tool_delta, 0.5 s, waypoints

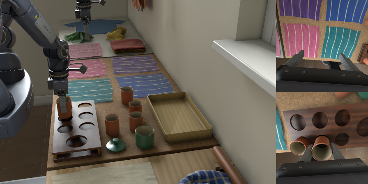R -289 579 1039, 0 100 0, 19 0 -98, 54. L -254 433 1487, 0 100 0, 19 0 -98, 110. Base. Camera 676, -1 45 89, 100 1 0

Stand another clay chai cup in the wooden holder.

R500500505500500500497 L500500500500500500500 B500500500
